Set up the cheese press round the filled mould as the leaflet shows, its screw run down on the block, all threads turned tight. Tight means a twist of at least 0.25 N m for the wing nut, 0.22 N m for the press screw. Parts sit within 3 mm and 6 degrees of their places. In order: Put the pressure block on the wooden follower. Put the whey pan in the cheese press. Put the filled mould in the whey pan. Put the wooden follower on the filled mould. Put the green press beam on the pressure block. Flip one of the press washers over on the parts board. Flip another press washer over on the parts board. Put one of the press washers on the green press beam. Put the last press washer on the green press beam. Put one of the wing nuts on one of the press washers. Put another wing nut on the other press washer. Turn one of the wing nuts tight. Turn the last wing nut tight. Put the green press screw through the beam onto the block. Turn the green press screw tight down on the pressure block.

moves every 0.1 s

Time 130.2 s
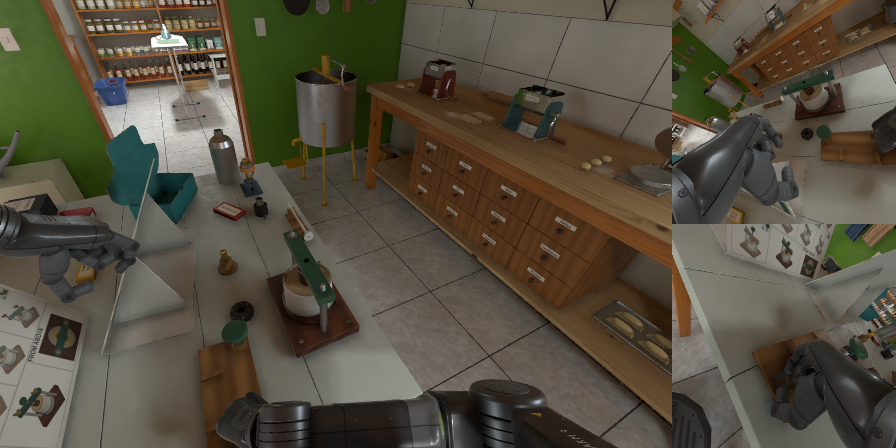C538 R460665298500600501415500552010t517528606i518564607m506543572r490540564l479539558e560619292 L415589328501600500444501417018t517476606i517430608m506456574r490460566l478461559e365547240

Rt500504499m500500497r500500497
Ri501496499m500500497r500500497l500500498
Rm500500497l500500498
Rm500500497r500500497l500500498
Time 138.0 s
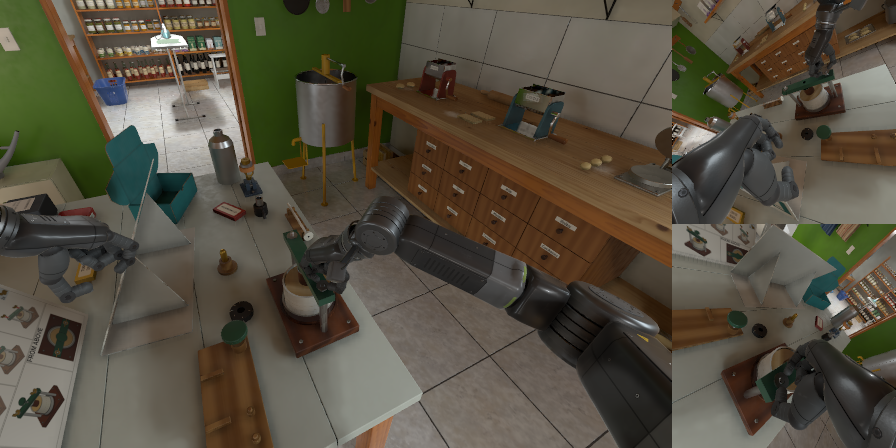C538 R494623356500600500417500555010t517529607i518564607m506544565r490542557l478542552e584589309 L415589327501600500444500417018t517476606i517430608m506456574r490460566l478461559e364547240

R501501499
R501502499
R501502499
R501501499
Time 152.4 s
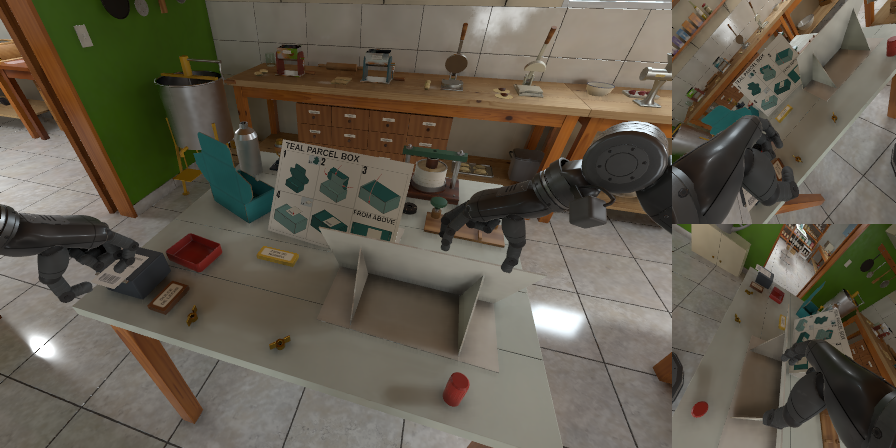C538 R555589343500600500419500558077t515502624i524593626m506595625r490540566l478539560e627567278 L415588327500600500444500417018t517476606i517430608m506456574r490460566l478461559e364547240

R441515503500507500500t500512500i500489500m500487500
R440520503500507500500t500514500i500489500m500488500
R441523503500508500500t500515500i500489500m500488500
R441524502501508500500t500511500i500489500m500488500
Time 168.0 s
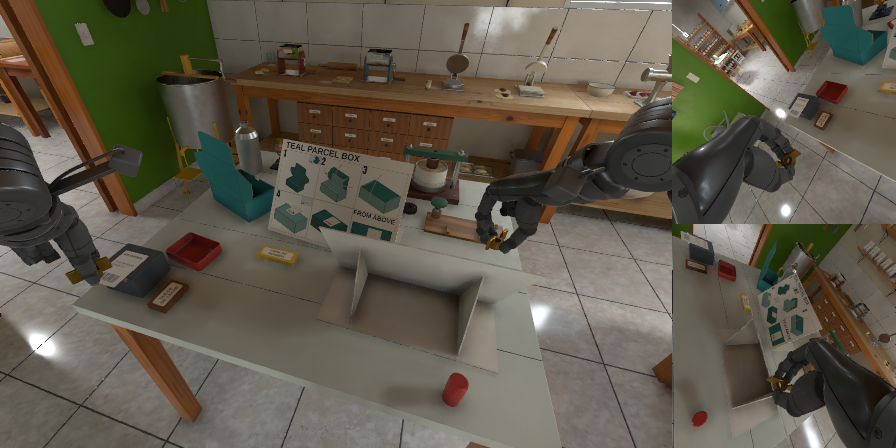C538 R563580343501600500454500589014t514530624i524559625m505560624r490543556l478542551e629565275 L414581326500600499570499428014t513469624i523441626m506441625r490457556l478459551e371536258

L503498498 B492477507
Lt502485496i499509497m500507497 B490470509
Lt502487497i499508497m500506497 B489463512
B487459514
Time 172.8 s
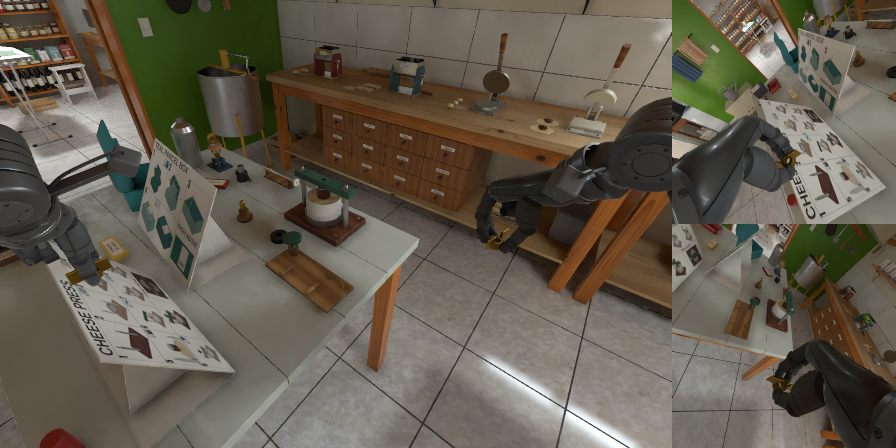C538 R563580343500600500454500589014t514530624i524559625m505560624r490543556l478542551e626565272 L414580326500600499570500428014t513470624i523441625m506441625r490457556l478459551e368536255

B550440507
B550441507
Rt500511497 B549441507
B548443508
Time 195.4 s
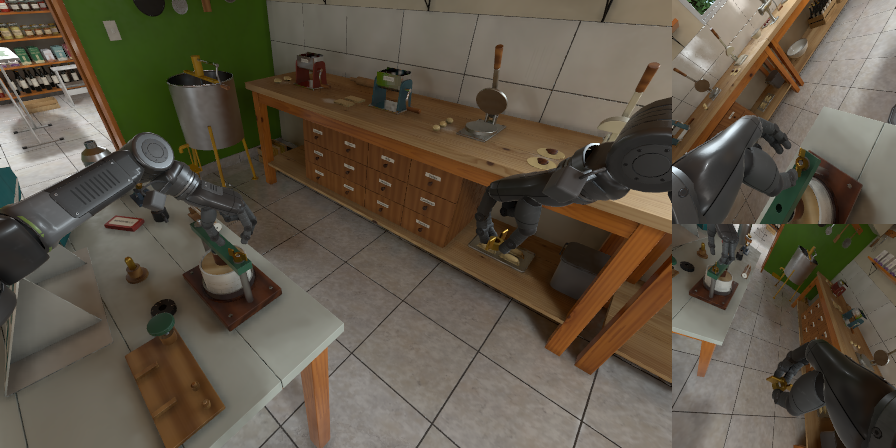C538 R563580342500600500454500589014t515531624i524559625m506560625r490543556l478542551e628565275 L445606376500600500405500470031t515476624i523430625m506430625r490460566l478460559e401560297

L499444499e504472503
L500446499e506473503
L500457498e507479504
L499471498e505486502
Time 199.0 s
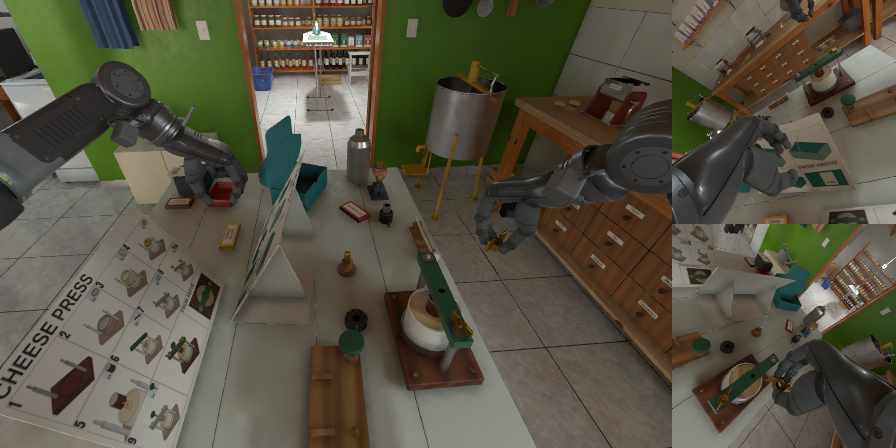C538 R563581343500600500454500589014t515531624i524559625m506560625r490543556l478542551e628565275 L445583376500600500405500470031t515476624i523430625m506430625r490460566l478460559e403548298

hold
hold
hold
R497504505500495500500
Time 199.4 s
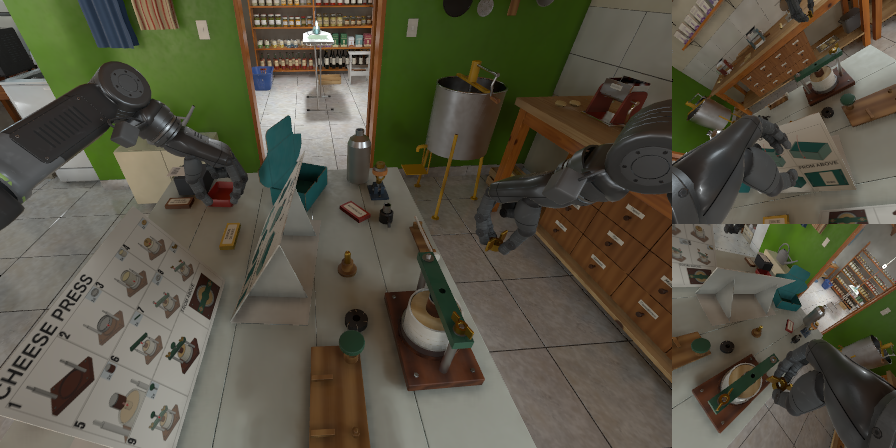C538 R563581343500600500454500589014t515531624i524558625m506560625r490543556l478542551e628565275 L445583376500600500405500470031t515476624i523430625m506430625r490460566l478460559e403548298

R494510514500489500500
R491518523500481500500
R490522528501476500500t502513496i498495499
R490524530501472500500t502515495i498494498m500492496
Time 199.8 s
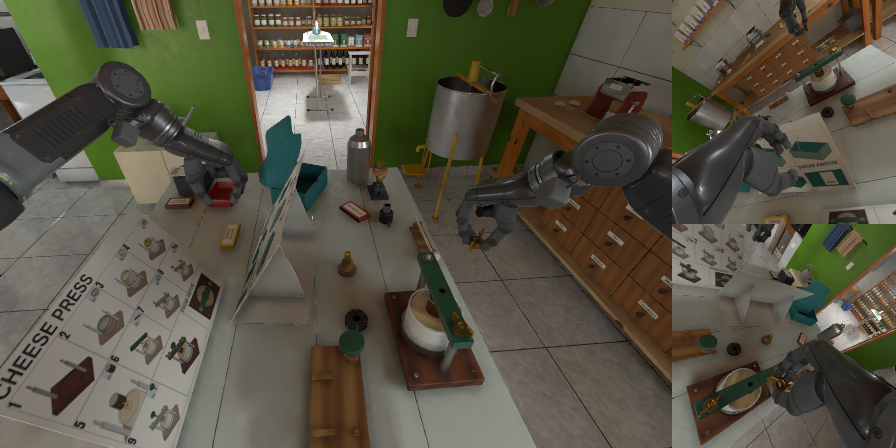C538 R560587351500600500435500576014t515531624i524559625m506560625r490543556l478542551e625570280 L445583376500600500405500470031t515476624i523430625m506430625r490460566l478460559e403548298

R490523530501471500500t502516495i498493498m500491496
R490522529501470500500
R489522528501470500500
R490524528501470499500
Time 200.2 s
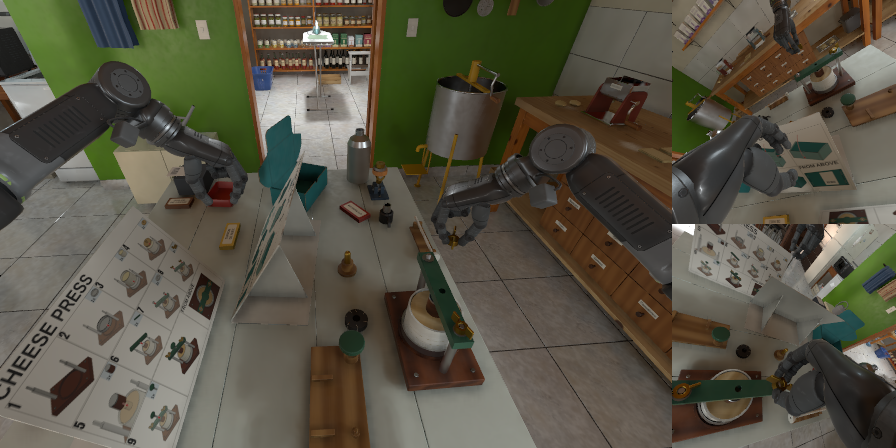C538 R556599365500600500408500538013t515531624i524559625m506560625r490543556l478542551e614576292 L445583376500600500405500470031t515476624i523430625m506430625r490460566l478460559e403548298

R490526528501470499500
R491528526501471500500
R492530523501474500500
R495526515501481499500
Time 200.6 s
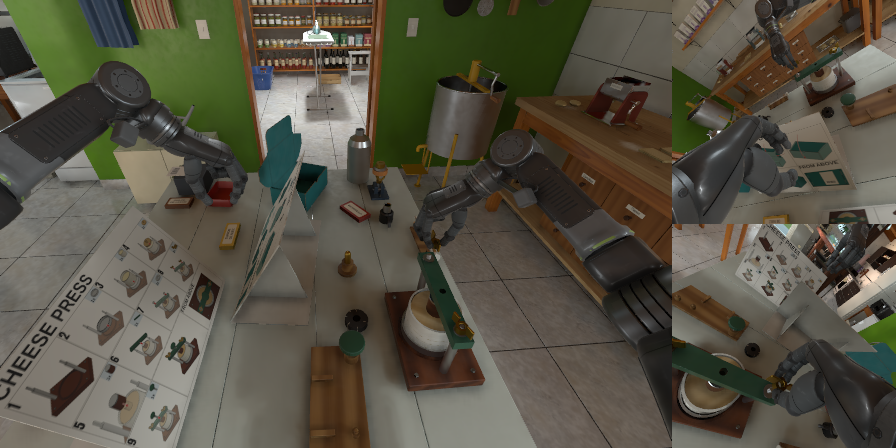C538 R553611375499600500400499501013t515531624i524559626m506560625r490543556l478542551e599578305 L445583375500600500405500470031t515476624i523430625m506430625r490460566l478460559e403548297

R497521506501488499500
R500512500
R500504499500498500500t501511497i499495498m499494497
R500499499
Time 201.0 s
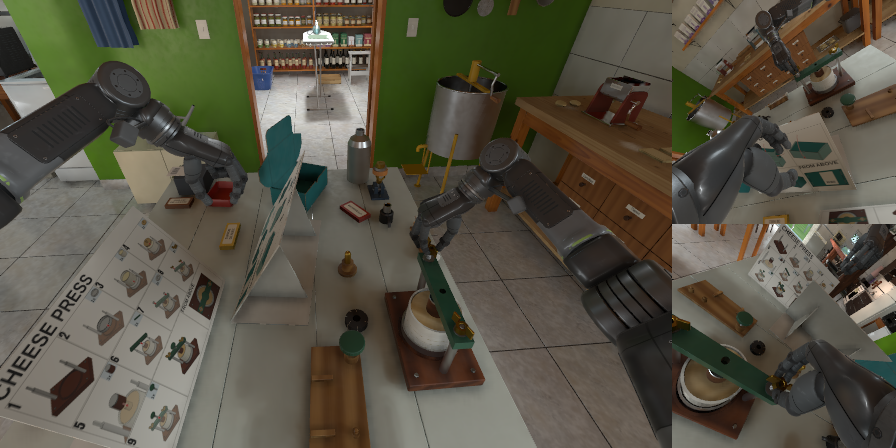C538 R552615376500600500400500493014t515531624i524559625m506560625r490543556l478542551e594578308 L445582375500600500405500470031t515476624i523430625m506430625r490460566l478460559e403548297

hold
hold
R500500499
R500502499
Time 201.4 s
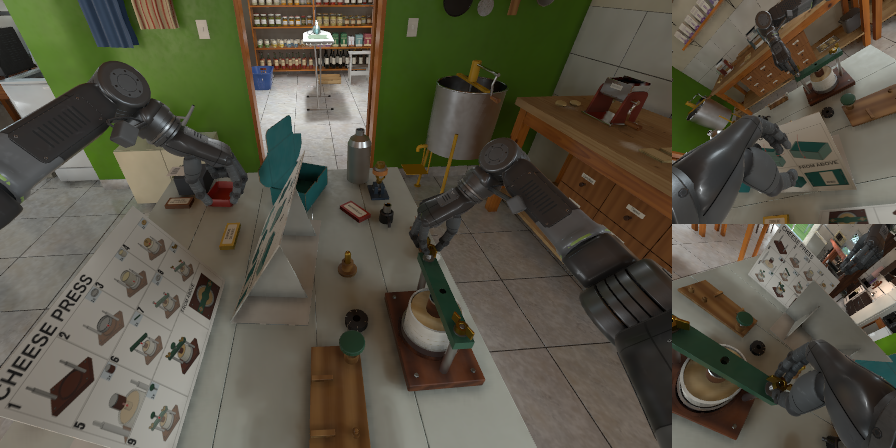C538 R552616376500600500400500493014t515531624i524559625m506560624r490543556l478542551e593578308 L445583375500600500405500470031t515476624i523430625m506430625r490460566l478460559e403548297

R500504499501500499500
R499505499
R499505499
R500505499
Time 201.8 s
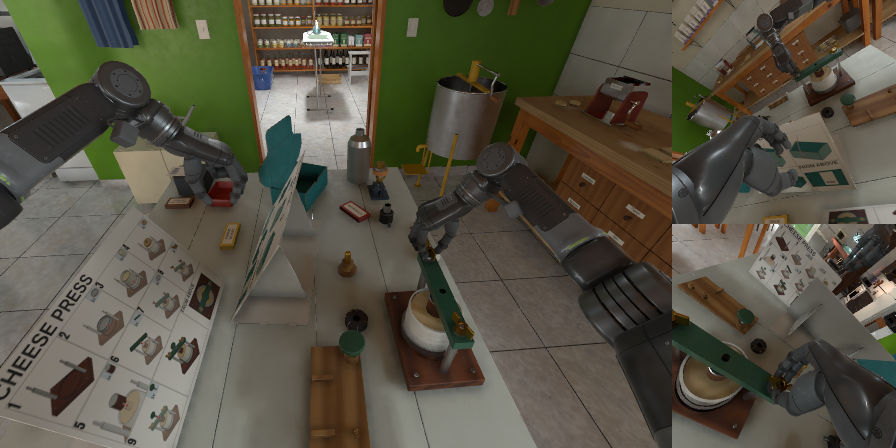C538 R552618376501600501400501493014t515531624i524559625m506560624r490543556l478542551e593579307 L445583375500600500405500470031t515476624i523430625m506430625r490460566l478460559e403548297

R500504499
Rt500511497i499495499
hold
Rt499512496
Rt499511497
hold
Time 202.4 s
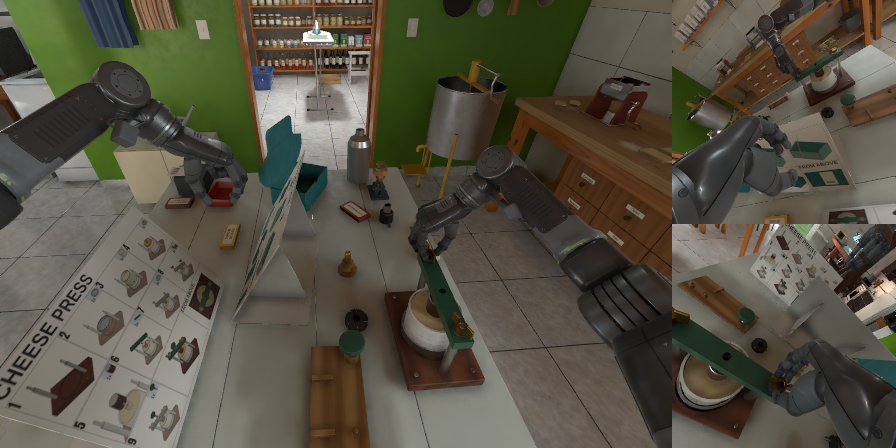C538 R552619376501600501400501493014t515530624i524559626m506560624r490543556l478542551e593580308 L445583375500600500405500470031t515476624i523430625m506430625r490460566l478460559e403548298

R500500499500513500500t500514496i499494498m500493497
R500500499499535501500t500516495i499493498m500492497e528510479
R500500499500550501500
R500500499500553501500t503516495
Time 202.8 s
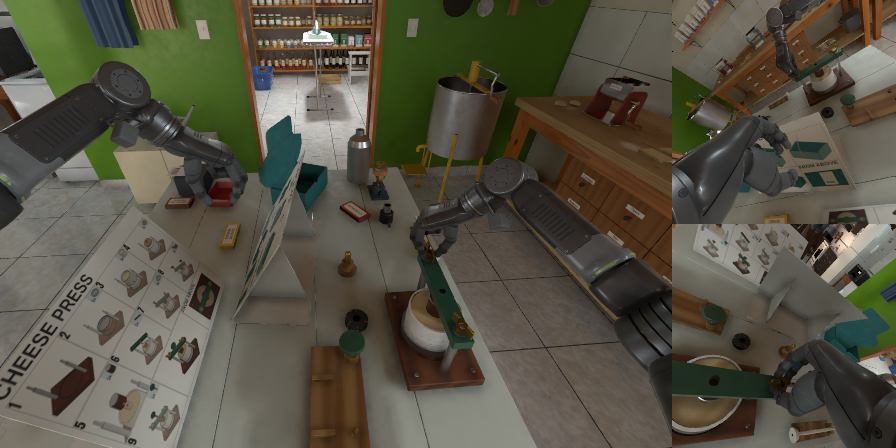C538 R552619376501600500409501540012t511531624i524557625m506560625r490543556l478542551e602583301 L445583375500600500405500470031t515476624i523430625m506430625r490460566l478460559e403548298

R500499499500547501500t503511497i499496498m500494497
R500499499500529501500t502503499i500499499m500498499
Rt501499500i500501500m500501500
R499499499500502500500t501498500i500502500m500501500
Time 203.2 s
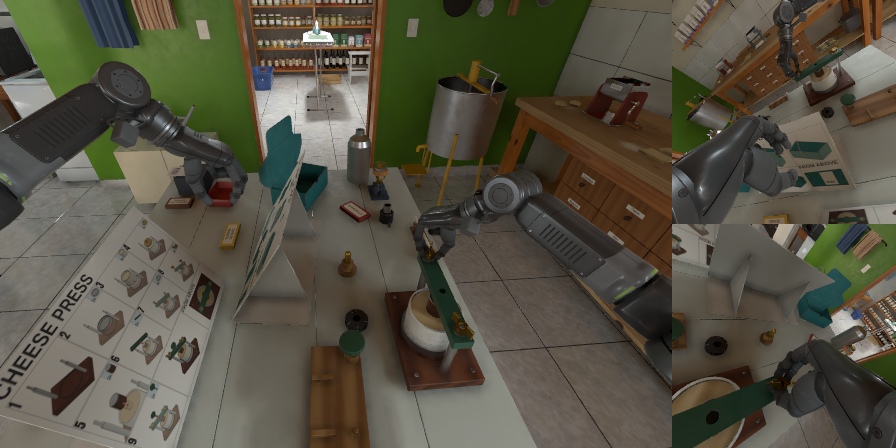C538 R552619377500600500428500569014t511530624i525558625m506561625r490543556l478542551e608584295 L445583376500600500405500470031t515476624i523430625m506430625r490460566l478460559e403548298

Rt501498500i499502500m500502500
Rt501497500i499503500m500502500
R500499499t501495500i500507500m500505500r500499502l500499501
Rt502497500i500509500r500498504l500498504
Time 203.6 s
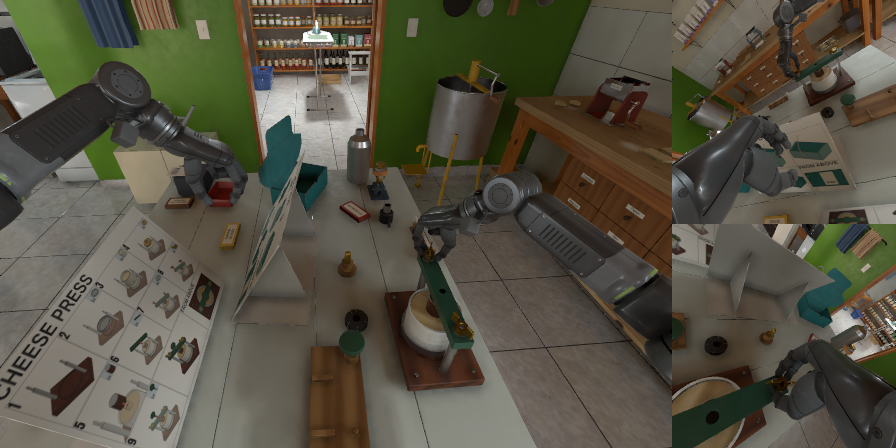C538 R552620377500600500428500569024t512526624i524564625m506565625r490542557l478541551e608584295 L445583375500600500405500470031t515476624i523430625m506430625r490460566l478460559e403548298

Ri500506500r500497505l501497504
Ri500502500m500502500r500499506l501499505
R497499497t501497500i500503500m500505500
R488499493500499500500t501491500i500509500m500510500r500500504l500500503
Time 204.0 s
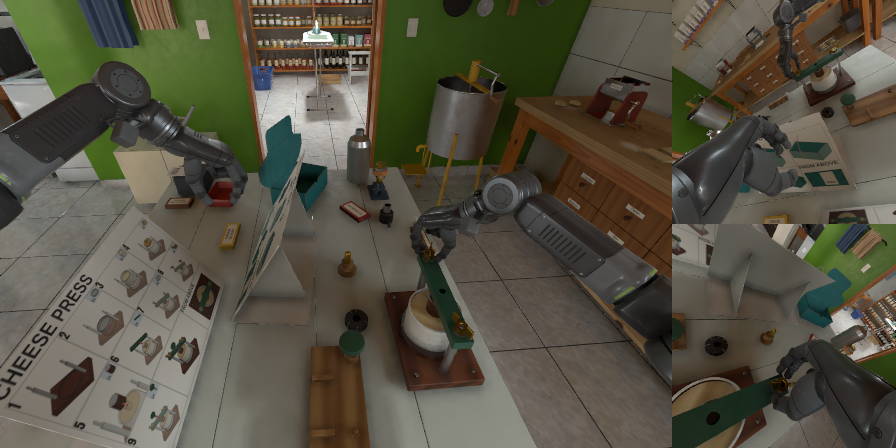C538 R552620376500600500428500569031t514524624i524570625m506570625r490541563l479540557e608584295 L445583375500600500405500470031t515476624i523430625m506430625r490460566l478460559e403548298

R479499492500498500500t501489500i500511500m500511500
R473499503500498500500r500500502l500500502
R475498517500498500500
R484498527500497500500r500500501
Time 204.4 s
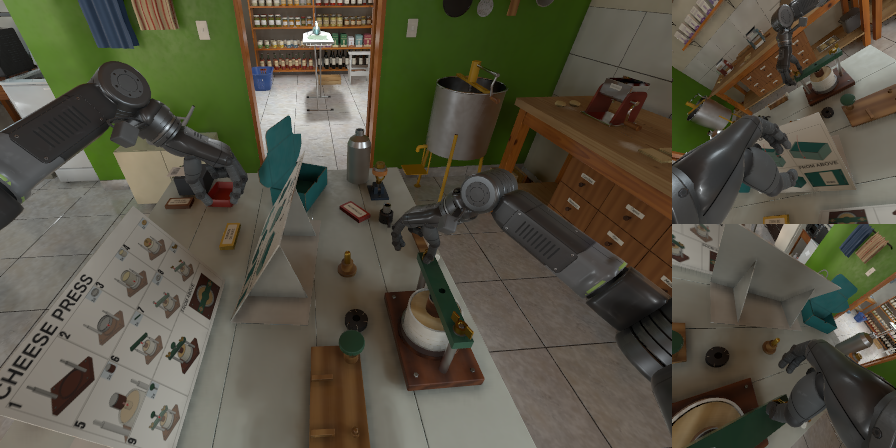C538 R542620379500600499426500567054t516511624i524579625m506579625r490541565l478539559e603585299 L445582376500600500405500470031t515476624i523430625m506430625r490460566l478460559e403548298

R498498531501497500500t499504500
R514499526501498500500
R525499515501498500500t495504500
R530500499501497499500t493503500
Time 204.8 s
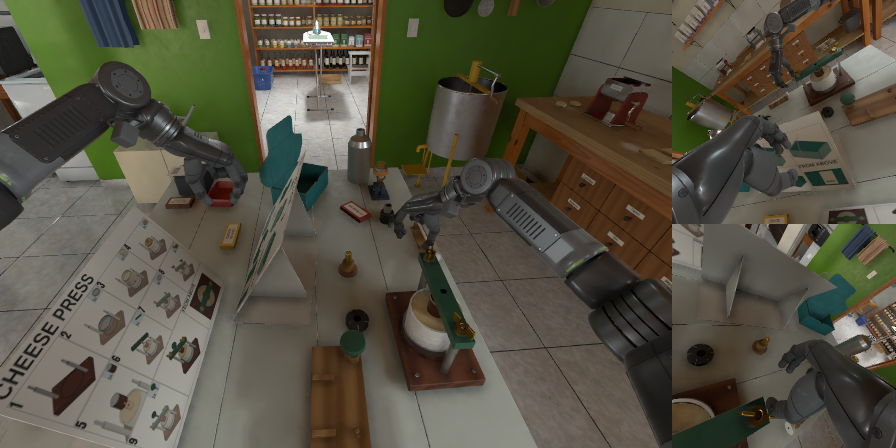C538 R548619388500600500424500565048t518517624i524579625m506579625r490540566l478539559e597583304 L445583375500600500405500470031t515476624i523430625m506430625r490460566l478460559e404548298

R528502483t493500500e522499486
R517502472500497500500t495498501e527501479
R503501467500497501500
R485500472500497501500t500497501
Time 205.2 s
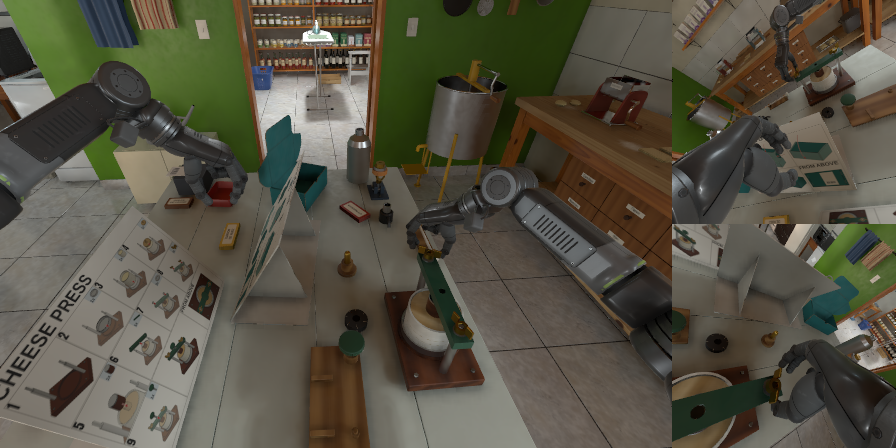C538 R551620378500600500421500561048t510517625i524579625m506579625r490540566l478539559e605583297 L445582375500600500405500470031t515476624i523430625m506430625r490460566l478460559e403548297

R473499482500498500500t502497500
R468499497500498500500t504497500
R471498511500497500500t506499500
R483498523500497500500t507502500
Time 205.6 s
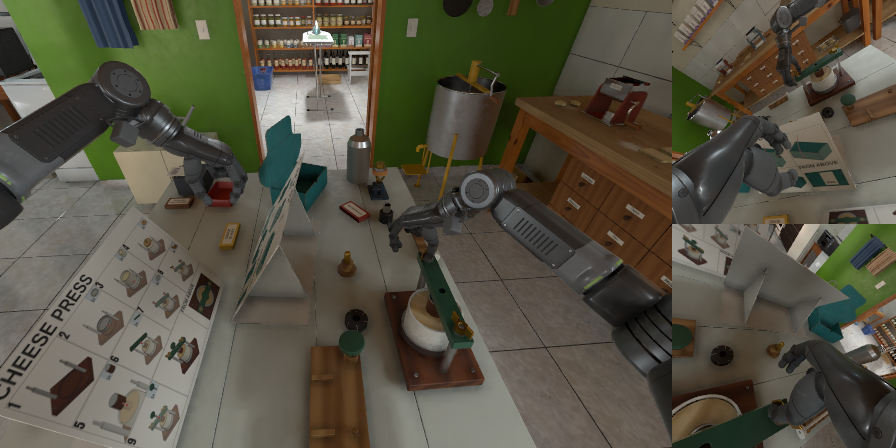C538 R541620379500600500419500559056t513509625i524579625m506579625r490540566l478539559e602585300 L445582376500600500405500470031t515476624i523430625m506430625r490460566l478460559e403548298

R496499528500498500500t506505500
R512499525500498500500t502507500
R524498517501498500500t498507499
R531499502501497500500t494505499
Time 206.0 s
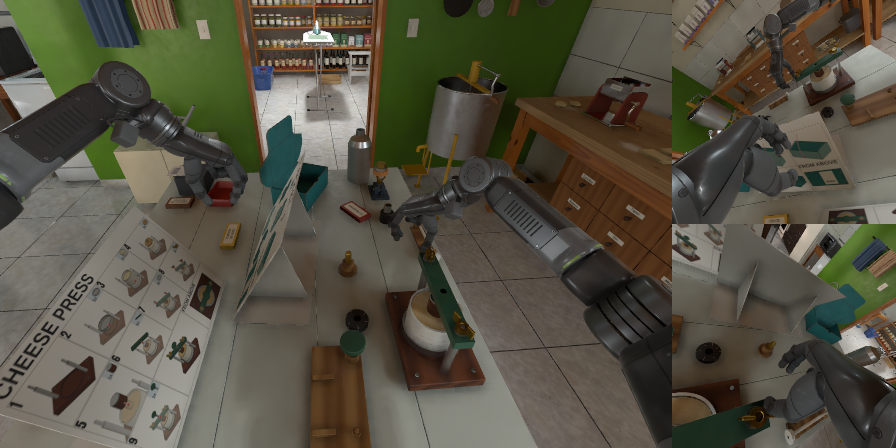C538 R546619387500600500417500556047t521517624i524579625m506579625r490540566l478539559e596583305 L445583376500600500405500470031t515476624i523430625m506430625r490460566l478460559e404548298

R531501488500497500500t492501499
R521502475500497500500t493498500
R507501468500497500500t496496501
R489500470t499495501
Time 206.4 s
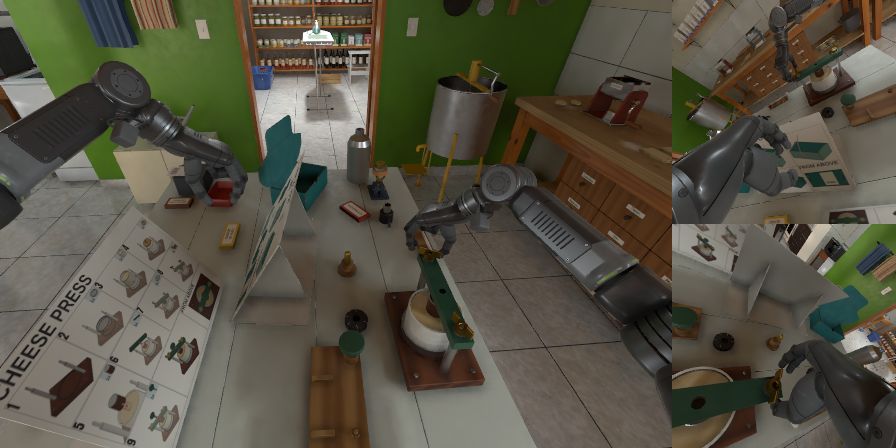C538 R551620378500600500415500553047t511518624i524579625m506579625r490540566l478539559e603584298 L445583375500600500405500470031t515476624i523430625m506430625r490460566l478460559e403548297

R476499479500498500500t501495501
R469499494500497500500
R470498508500497500500t504498500
R480499522500498500500t505501500
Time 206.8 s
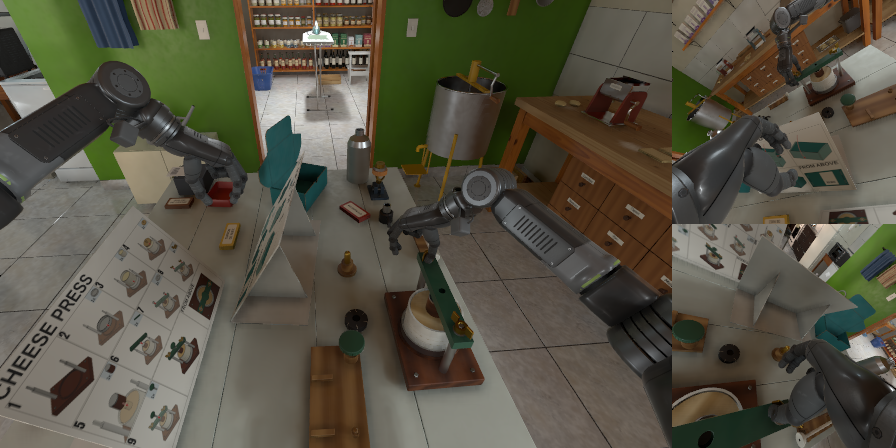C538 R541620377500600500413500550056t512508624i524579625m506579625r490540566l478539559e601586300 L445582376500600500405500470031t515476624i523430625m506430625r490460566l478460559e403548298

R493499528500498500500t505504500
R509498527500498500500t502507500
R522498520501497500500t497507500
R531499506501497500500t494506500e507493499
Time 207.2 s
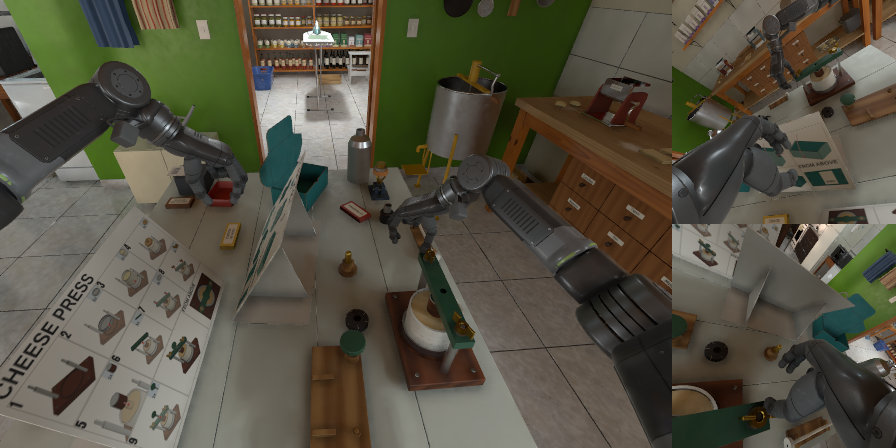C538 R545620386500600500412500547048t521516625i524579625m506579625r490540566l478539559e594583306 L445583376500600500405500470031t515476624i523430625m506430625r490460566l478460559e404548298

R532501492501497500500t493502499
R524502478500498500500t493499499
R511501469500497500500t496496500
R494500469t498495500
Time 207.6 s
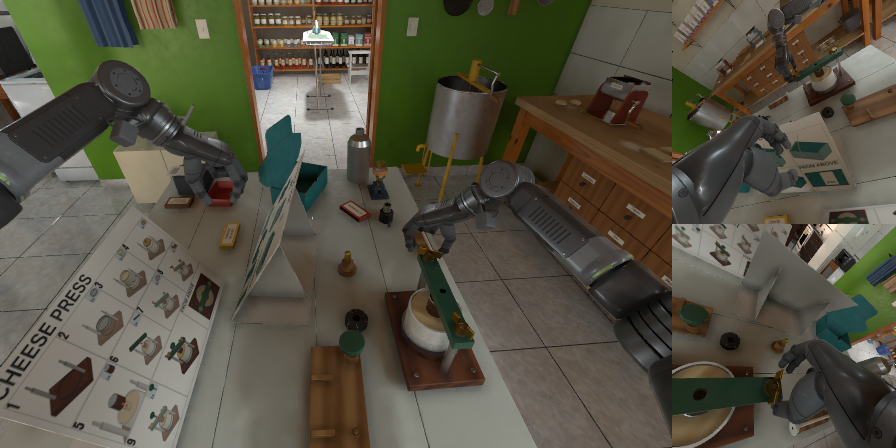C538 R551620378500600500410500544046t511518624i524579625m506579625r490540566l478539559e602583300 L445582375500600500405500470031t515476624i523430625m506430625r490460566l478460559e403548297

R480499477500498500500t501495501
R470499491500497500500t503495501
R469499505t505497501
R477499519500498501500t506501500
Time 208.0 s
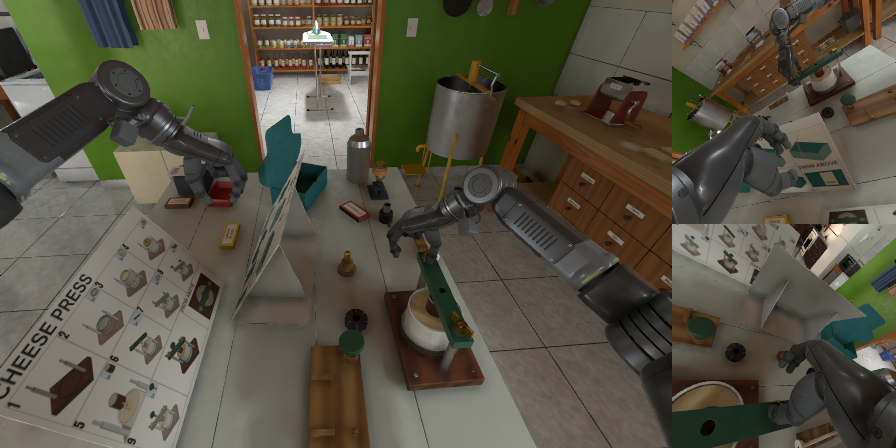C538 R541621376500600500409500541056t513508625i524579625m506579625r490540566l478539559e600585301 L445582375500600500405500470031t515476624i523430625m506430625r490460566l478460559e403548298

R489499527500498501500
R505498527500497500500t502507500
R519498522501497500500t497507500
R529498510501497500500t494505500
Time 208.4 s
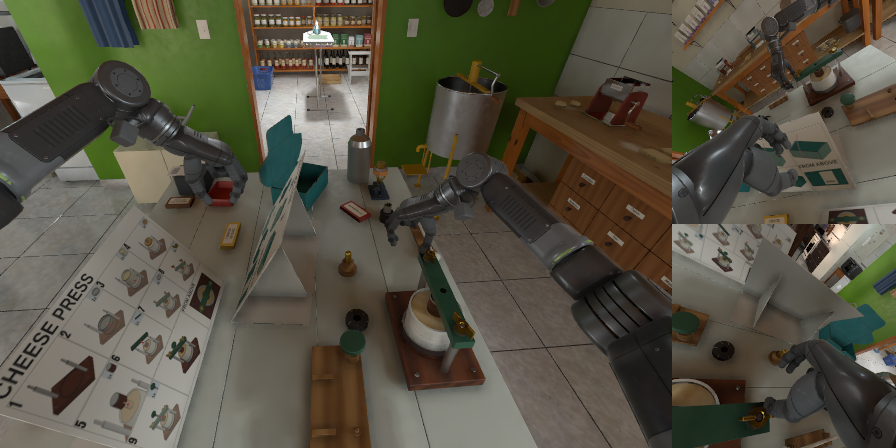C538 R544620385500600500407500538048t521516624i524579625m506579625r490540566l478539559e593583307 L445582376500600500405500470031t515476624i523430625m506430625r490460566l478460559e404548298

R532501496t493502500
R527501481501498500500t493499500
R515501471501497500500t496497500e527504481
R498500470500497500500t498495500
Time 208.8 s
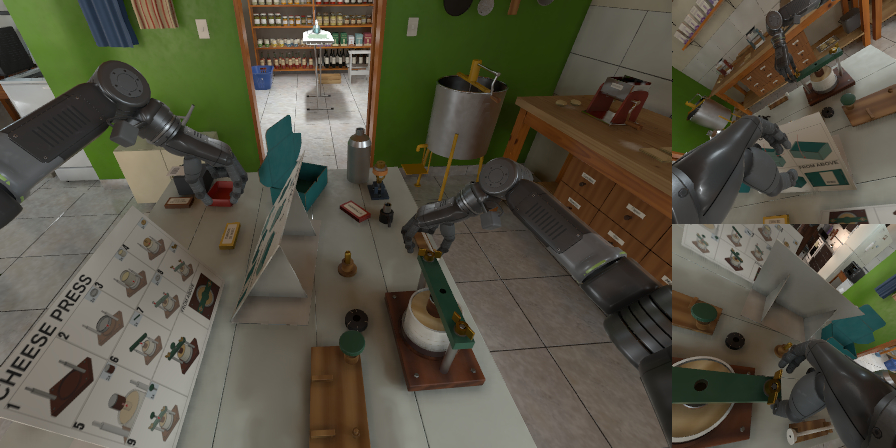C538 R551621378500600500406500534046t511518624i524579625m506579625r490540566l478539559e600584301 L445582375500600500405500470031t515476624i523430625m506430625r490460566l478460559e403548297

R485499477500498500500t501495500
R485499487t503495500
Rt505497500
Rt506500500
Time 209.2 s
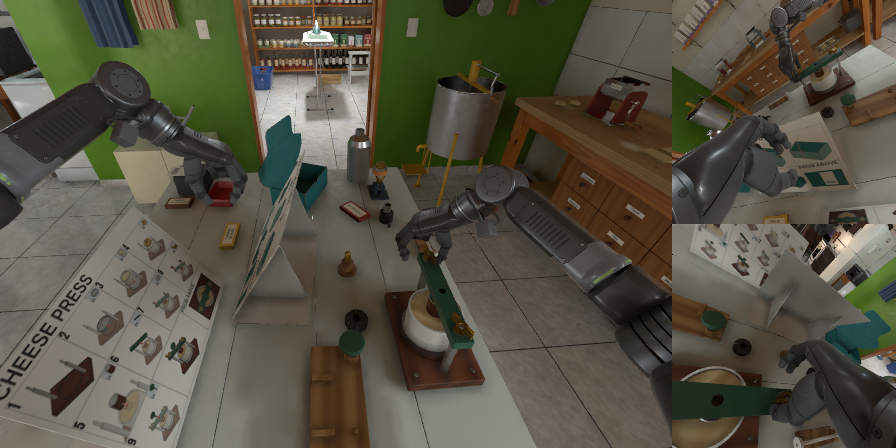C538 R547621374500600500406500533053t511511624i524579625m506579625r490540566l478539559e603585299 L445583375500600500405500470031t515476624i523430625m506430625r490460566l478460559e403548297

Rt506502500
R499498498
Rt505503500
hold
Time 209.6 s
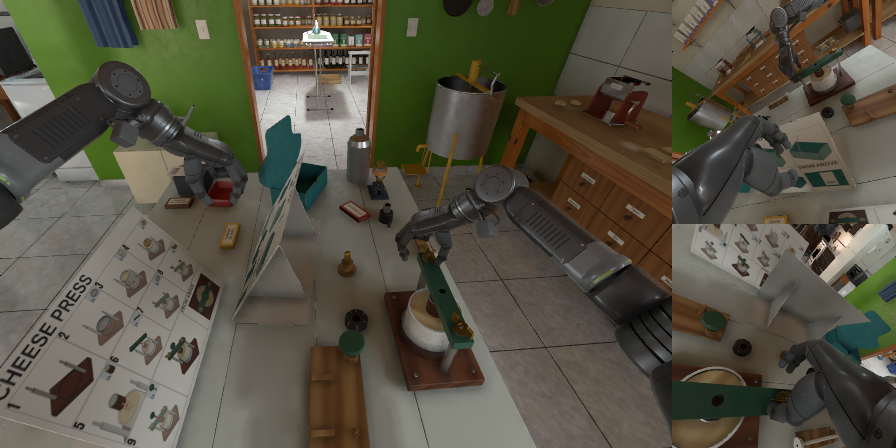C538 R547621374500600500406500533053t514512624i524579625m506579625r490540566l478539559e602585299 L445583375500600500405500470031t515476624i523430625m506430625r490460566l478460559e403548297

R500499499500500500500t504504500
R505498501
R510498503t503504501
R514497505
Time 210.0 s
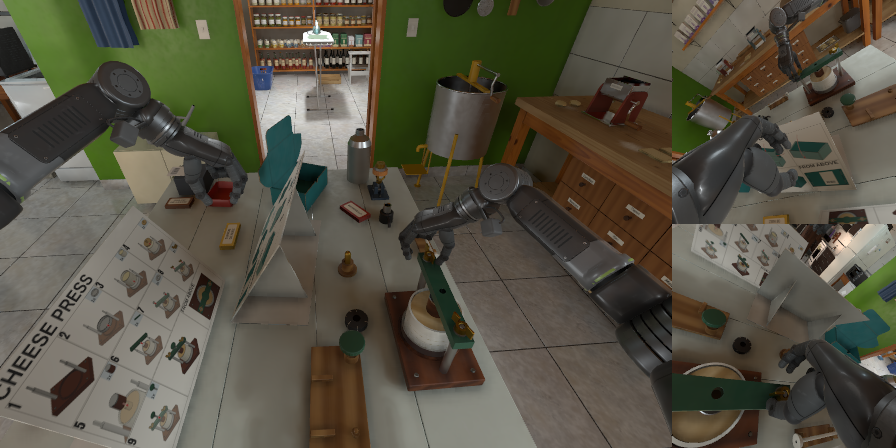C538 R550621375500600500406500533049t518515624i524579625m506579625r490540566l478539559e603584299 L445583375500600500405500470031t515476624i523430625m506430625r490460566l478460559e403548298

R514498504t498500500
R508498502
hold
Rt498499500
Rt499503500i500497500m500497500
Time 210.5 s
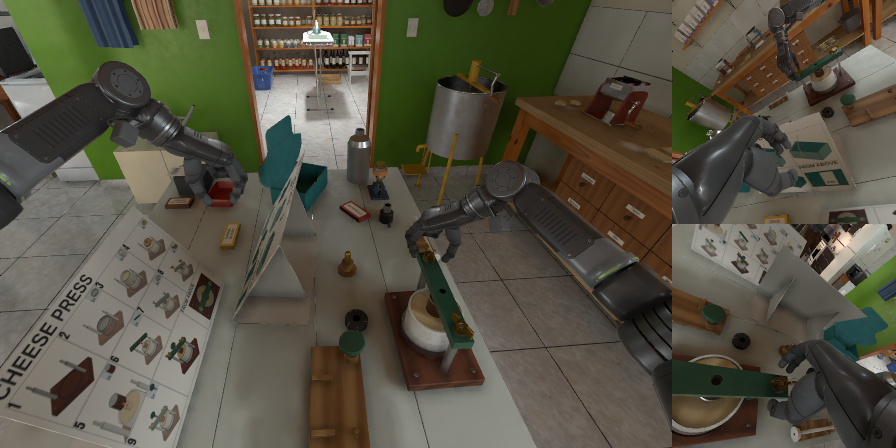C538 R553620376500600500406500533050t515515624i524579625m506579625r490540566l478539559e603584299 L445583375500600500405500470031t515476624i523430625m506430625r490460566l478460559e403548298

Rt499505500i500495500m500496500
Rm500496500
Rt500504500i500495500m500496500
Rt500504500i500495500m500496500
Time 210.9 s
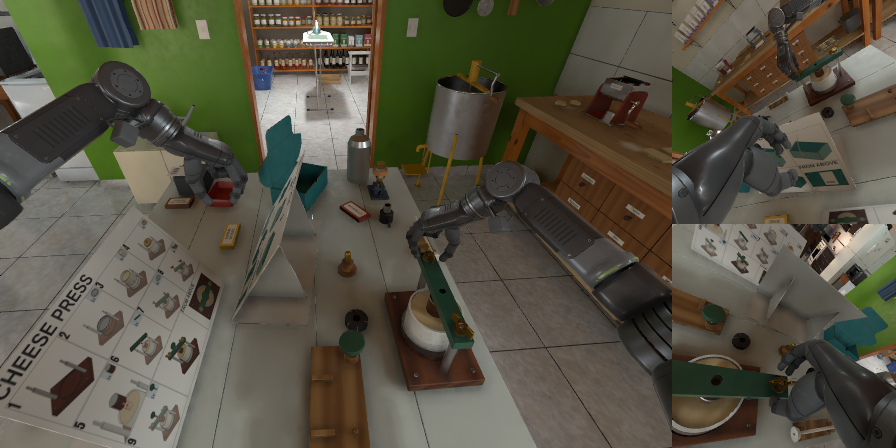C538 R553620376500600500406500533040t515520624i524574625m506575625r490540566l478539559e603584299 L445583375500600500405500470031t515476624i523430625m506430625r490460566l478460559e403548298

Ri500495500m500496500
Rt500504500i500495500m500496500
Rt500504500i500495500m500496500
Rt500504500i500495500m500496500
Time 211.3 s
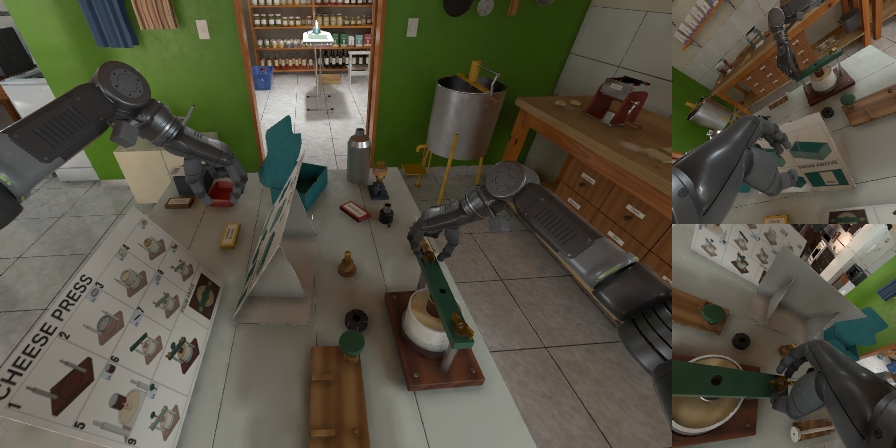C538 R553620376500600500406500533028t515525624i524567625m506569625r490540566l478539559e603584299 L445583375500600500405500470031t515476624i523430625m506430625r490460566l478460559e403548298

Rt500504500i500495500m500496500
Rt500504500i500495500m500496500
Rt500504500i500495500m500496500
Rt500505500i500495500m500496500
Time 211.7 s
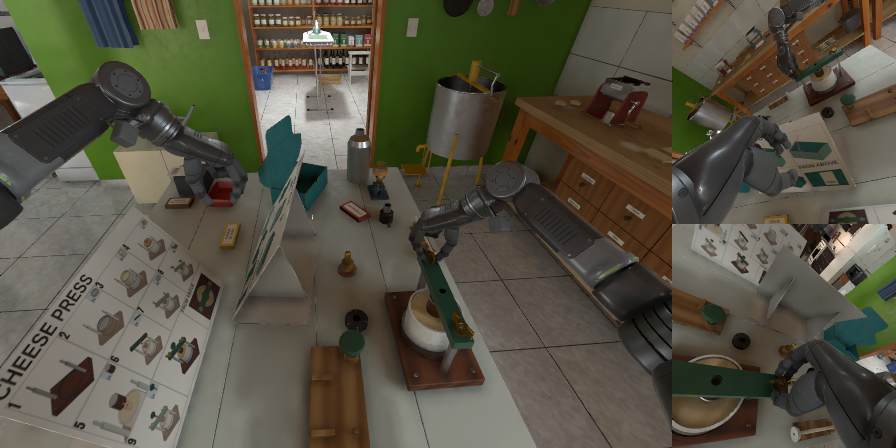C538 R553620376500600500406500533018t515529624i524561625m506565625r490540566l478539559e603584299 L445583375500600500405500470031t515476624i523430625m506430625r490460566l478460559e403548298

Rt500504500i500495500m500496500
Rt500505500i500494500m500501500
Rt500506498i499497499m500498499
Rt501518494i498492497m500492497r500500498l501500498
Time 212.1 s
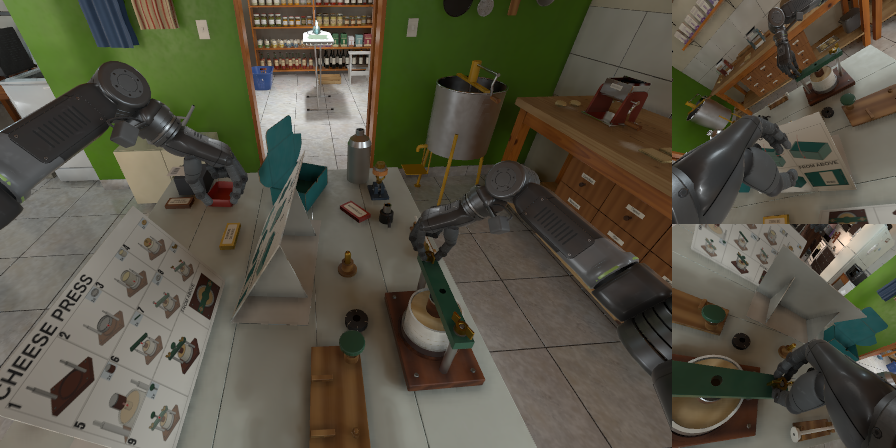C538 R553620376500600500406500533014t515532624i524558626m506564625r490540566l478539559e603584299 L445583375500600500405500470031t515476624i523430625m506430625r490460566l478460559e403548298

Rt502522492i497490496m500489496r500500497
R500498500500504500500t502520493i498490496l501500497
R500498500500520500500t503520493i498489496m500489496r500500497
R500499499500536500500r500500497l500500498
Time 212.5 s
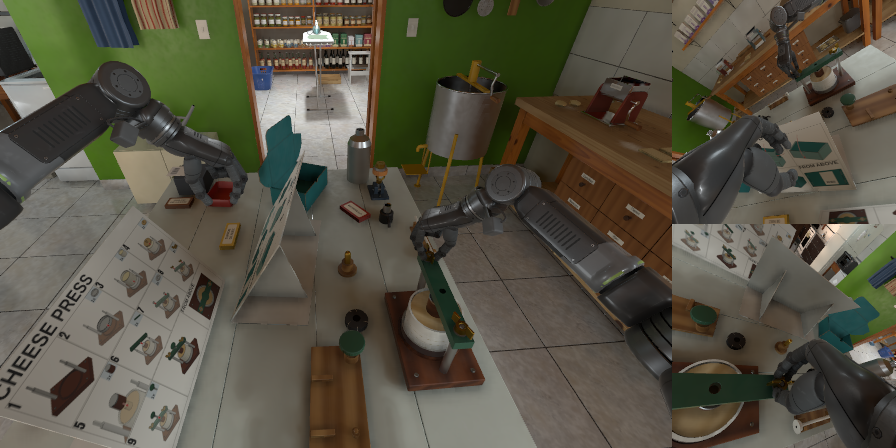C538 R553620376500600500413500548012t515533624i525558625m506563625r490540562l479540556e605584298 L445583375500600500405500470031t515476624i523430625m506430625r490460566l478460559e403548298

R500499499500545500500t503524491i497488495m499488495r500500497l500500498
R500498499500548500500t504525490i497487495m499487494r500500497l500500498
R501499499500548500500t504526489m499486494l500501498
R501499500500548500500t505527488i496486494m500485493r500501497l500501498
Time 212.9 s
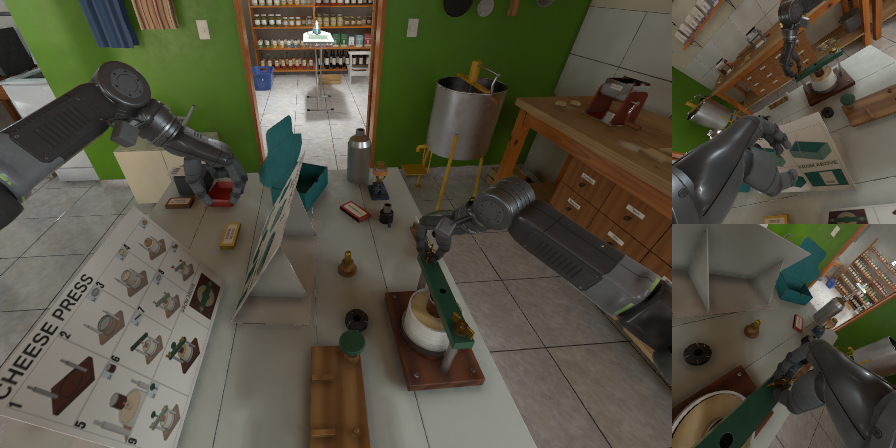C538 R552620376500600500453500588011t514534624i525557625m506563625r490540559l479540554e610585293 L445583376500600500405500470031t515476624i523430625m506430625r490460566l478460559e403548298

R501499500500548500500t505520493i497490496m500488495l500501498
R502498500500545500500t506523491i497489495m499486494l500501498
R504498500500533499500t505525490i498489496m499484493r499501499
R504498499500520499500t506528488i497488495m499482492l500501499
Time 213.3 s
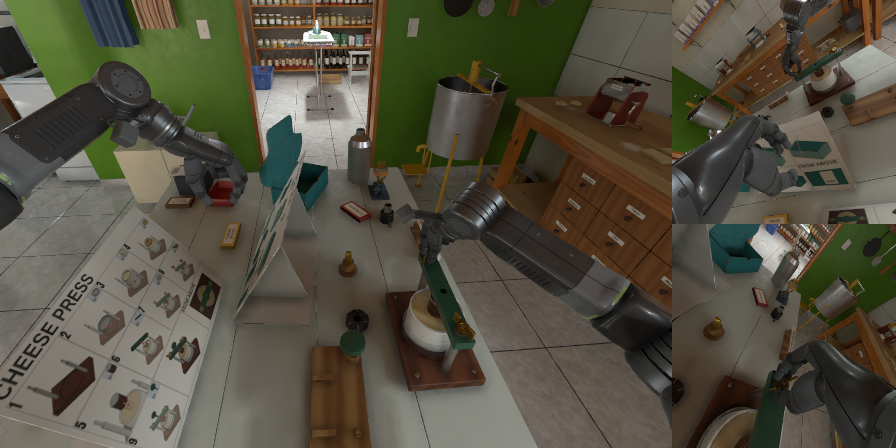C538 R552620376499600500508500600010t513535624i524555624m507564625r490541557l478541551e606588295 L445583375500600500405500470031t515476624i523430625m506430625r490460566l478460559e404548298

R505498499500513499500t507528488i497489496r499501499
R505498499500511500500r500501499
R505498499499511500500t509528487m497481491
R505498498499511499500e494498506
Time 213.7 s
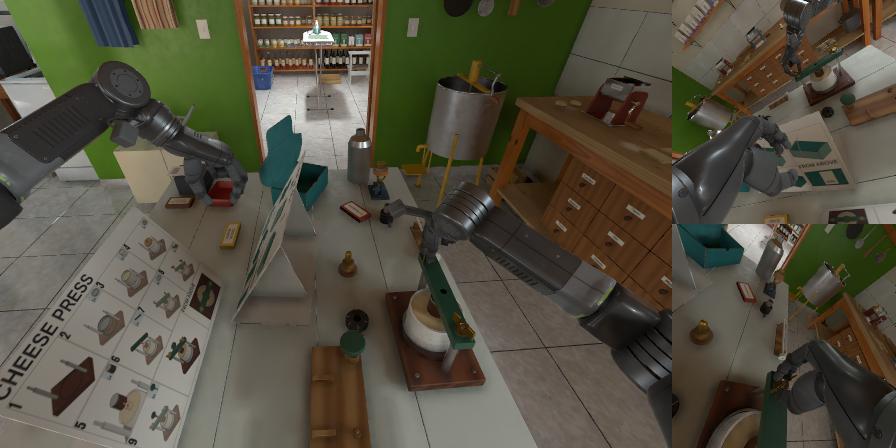C538 R552620376499600501525500597009t512535623i524554625m507564626r490542556l478542551e603589297 L445583375500600500405500470031t515476624i523430625m506430625r490460566l478460559e404548297

R505498498499508499500
R506498498499506499500
R506498498499505500500t510528488i497490495r500501500
R506498498499505500500
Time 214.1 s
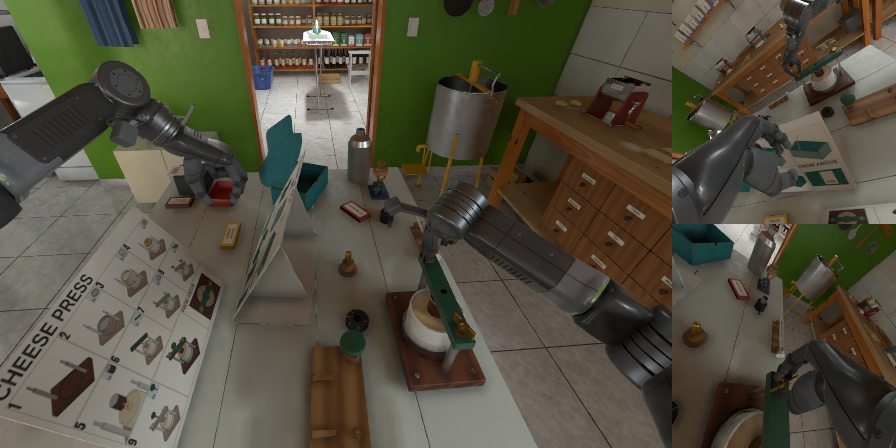C538 R552620376499600501531500595009t512535623i523554625m506564626r490543556l478542551e602589298 L445583375500600500405500470031t515476624i523430625m506430625r490460566l478460559e404548297

R506498498499505500500
R506498498499505499500
R506498498499505499500t511528488
R506498497499505499500
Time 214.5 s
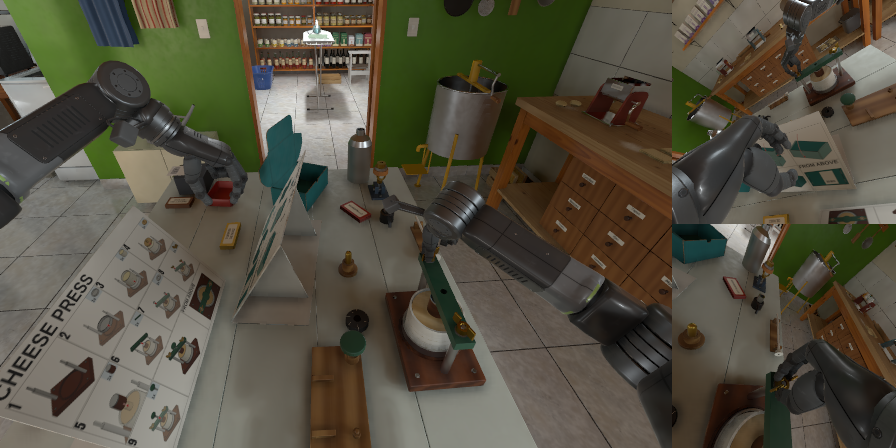C538 R552620376499600501535500594010t512535623i523555625m506564626r490543556l478542551e601589298 L445583375500600500405500470031t515476624i523430625m506430625r490460566l478460559e404548297

R506498497499506500500
R502499498500500500500
R502499498500498500500t512528487m499480490
R502499498
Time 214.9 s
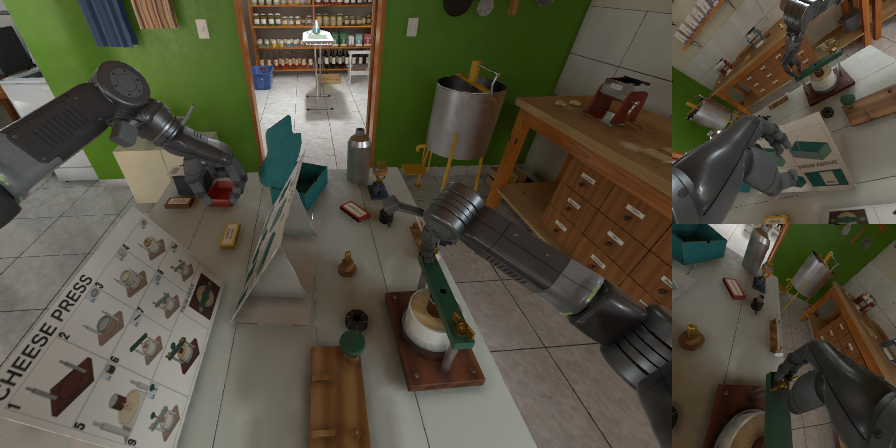C538 R551620376499600502534499594009t512535623i523555624m506564625r490543556l478542551e600589299 L445582375500600500405500470031t515476624i523430625m506430625r490460566l478460559e403548297

hold
hold
R500499499500500500500
Rt513528487
hold
